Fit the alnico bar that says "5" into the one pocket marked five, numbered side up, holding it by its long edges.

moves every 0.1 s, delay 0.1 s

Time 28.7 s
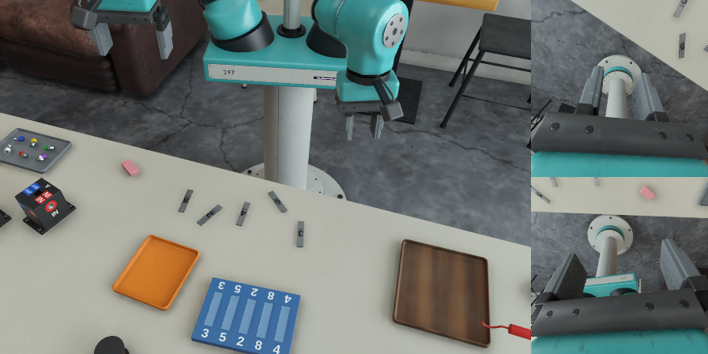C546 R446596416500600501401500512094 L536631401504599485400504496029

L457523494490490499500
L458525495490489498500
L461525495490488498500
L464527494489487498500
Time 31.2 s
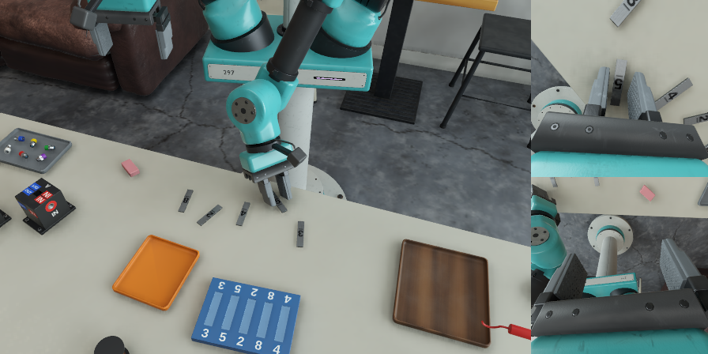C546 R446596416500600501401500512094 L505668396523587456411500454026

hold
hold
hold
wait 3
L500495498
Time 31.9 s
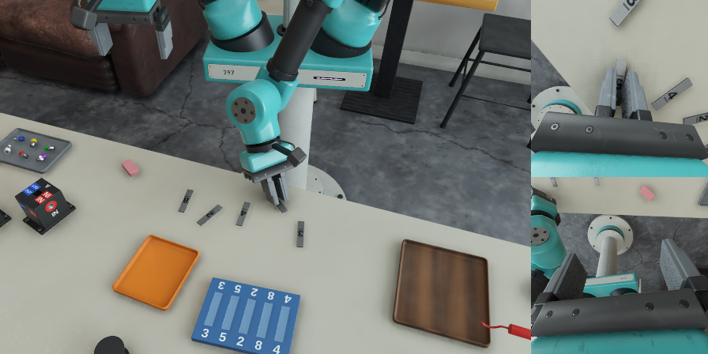C546 R446596416500600501401500512094 L505668396523587456411500454011

L499490496500501500500
L496487490500504500500
L493486482500508500500
L490486471500513500500
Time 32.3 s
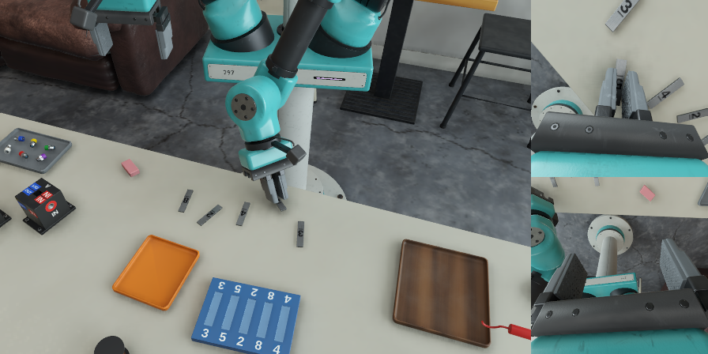C546 R446596416500600501401500512094 L504664394522587455410500456011

L487487461500515500500
L484491455500515501500
L483493452499514501500
L484496452499513500500
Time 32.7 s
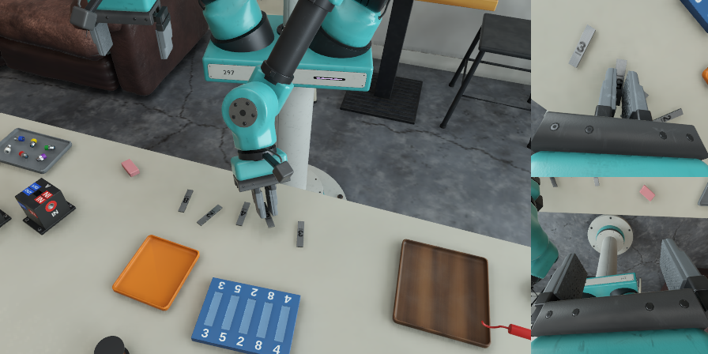C546 R446596416500600501401500512094 L497659375511587452402500478011

L484498453499513500500
L484500453500513500500
L484502452500514500500
L484504454499515500500
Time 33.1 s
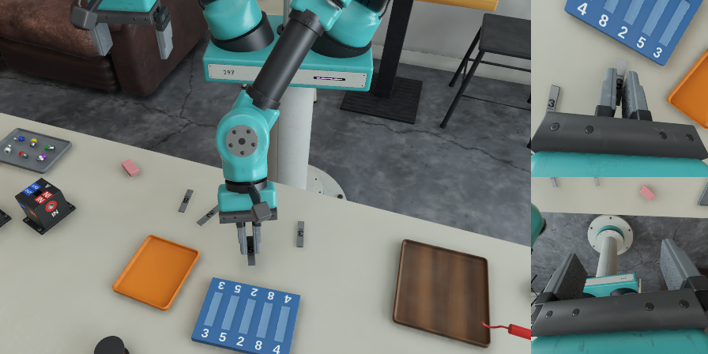C546 R446596416500600501401500512094 L491658357502587451400500495011

L485506457499515500500
L487506467499513500500
L490506477500511500500
L494505486500507500500
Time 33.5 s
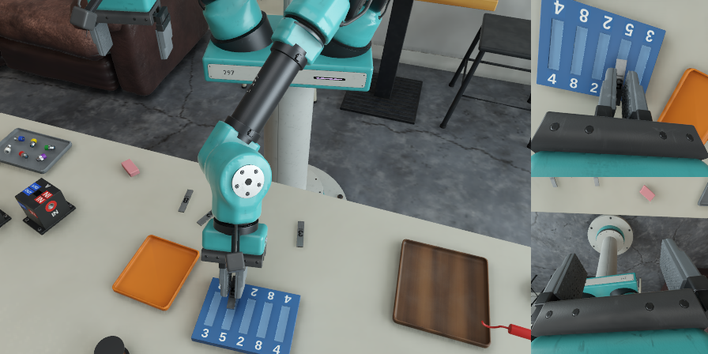C546 R446596416500600501401500512094 L484660338491587451402500519011

L497506491500503500500
L499505495
L499503498
hold
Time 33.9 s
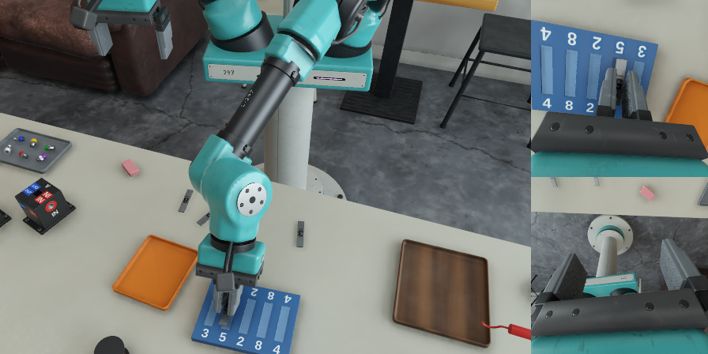C546 R446596416500600501401500512094 L482662334488587452403500524011

L500501500
hold
L500500500500501500500
hold
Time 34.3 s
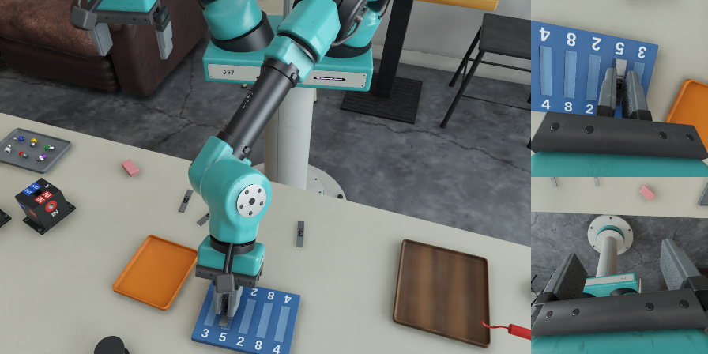C546 R446596416500600501401500512094 L482663334488587451403500524011

hold
L502502500
L504503500500501500500
L503503500
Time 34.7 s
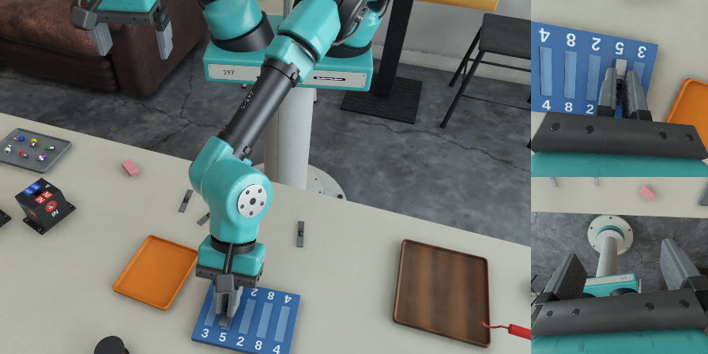C546 R446596416500600501401500512094 L483663334488587452403500525011

L501502500
hold
hold
hold
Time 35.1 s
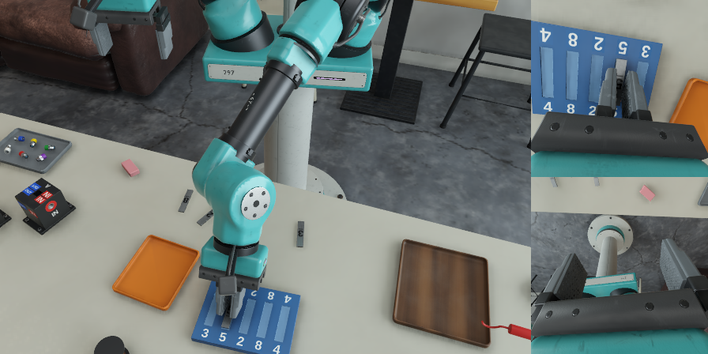C546 R446596416500600501401500512094 L483664334488587452403500525011

L501501500
hold
L500502500
L500502500
L500502500
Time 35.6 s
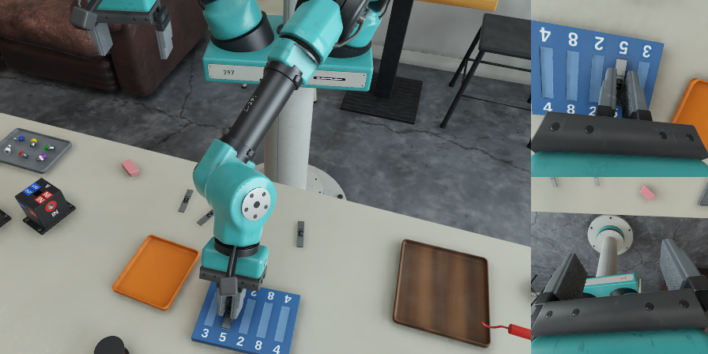C546 R446596416500600501401500512094 L484665334488587452403500525011

hold
hold
L500501500500500500510
L500500500500500500509
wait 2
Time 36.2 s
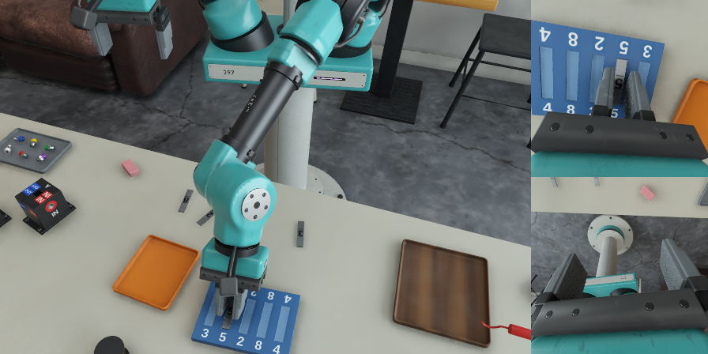C546 R446596416500600501401500512094 L484665334488587452403500525020

L500497501
L501491503
L502481509500500500520
L504471517
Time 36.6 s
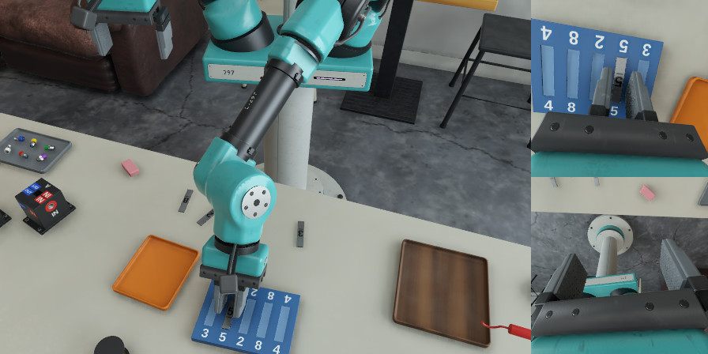C546 R446596416500600501401500512094 L484662335488587452403500525021

L506463524
L507461530
L506466530
L505476523
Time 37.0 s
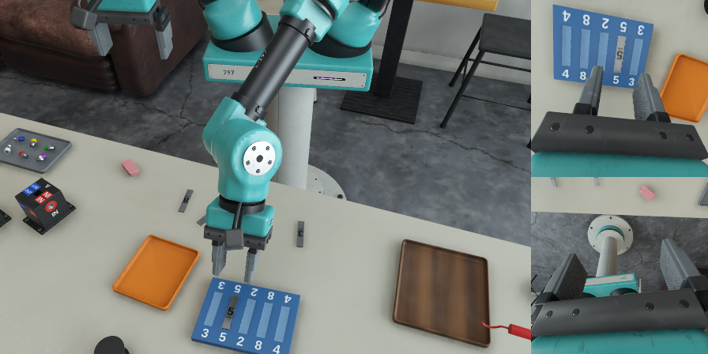C546 R446596416500600501401500512094 L487646347488586451403500525040

L504486515
hold
hold
hold
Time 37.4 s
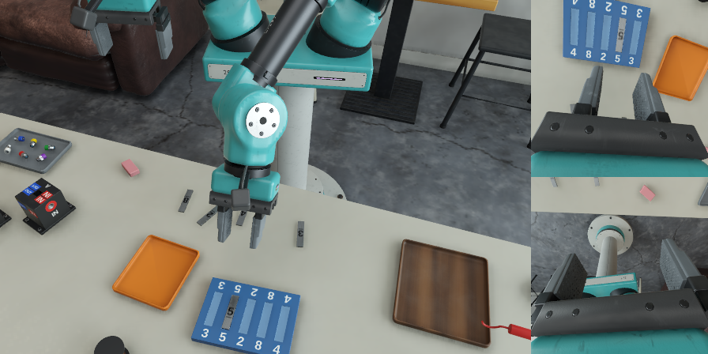C546 R446596416500600501401500512094 L488641352488587452403500525040

L500499500
hold
hold
hold
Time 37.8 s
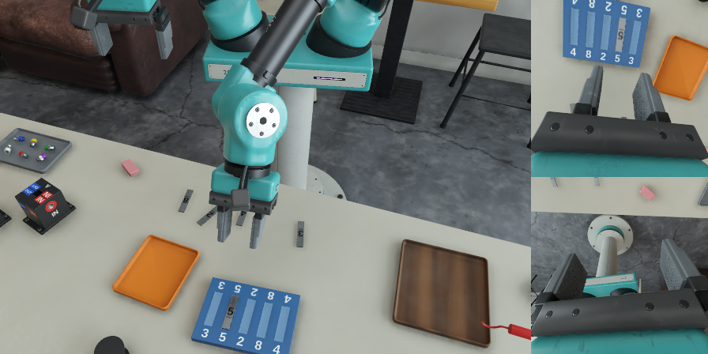C546 R446596416500600501401500512094 L488641352488587452403500525040

L499499500
hold
L500500500
hold
hold
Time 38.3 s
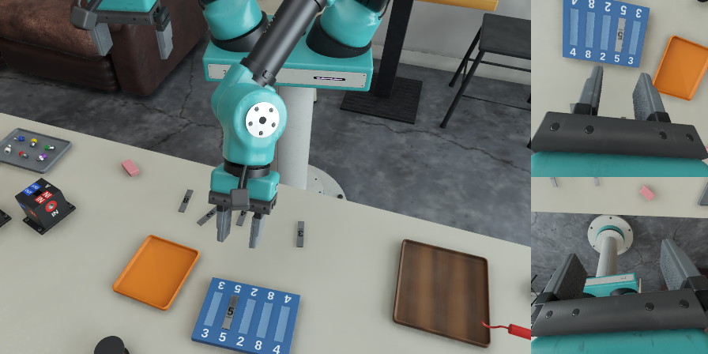C546 R446596416500600501401500512094 L488641352488587452403500525040

hold
hold
hold
hold
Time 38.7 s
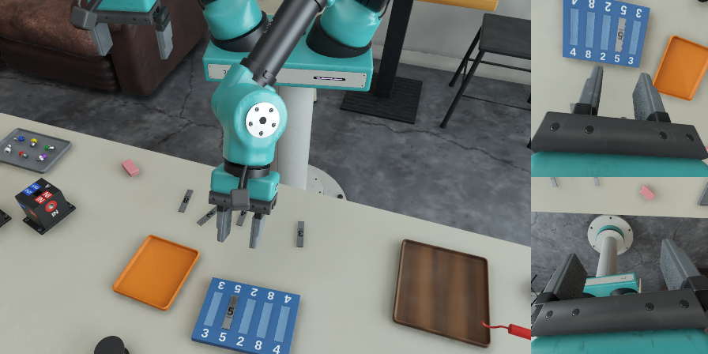C546 R446596416500600501401500512094 L488641352488587452403500525040

hold
hold
hold
hold
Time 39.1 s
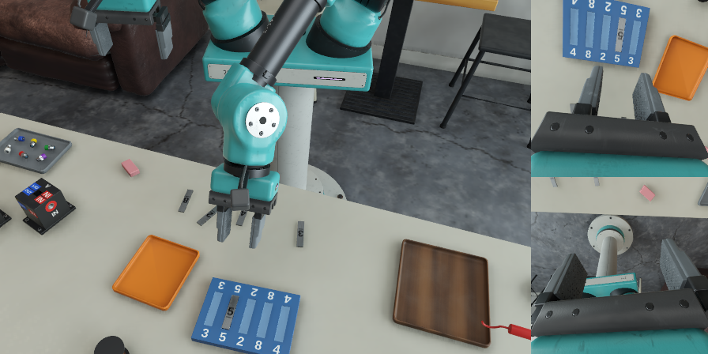C546 R446596416500600501401500512094 L488641352488587452403500525040

done
